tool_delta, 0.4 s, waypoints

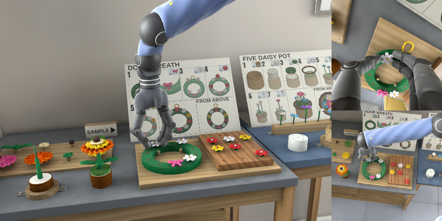R -56 384 891, 0 100 0, 87 -1 50, 28, tips 0 -26 176, 15 24 178, -15 24 178. Camera 442, -1 30 95, 100 5 0

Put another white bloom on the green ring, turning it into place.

R500499500500500500507t500496500i500504500m500504500
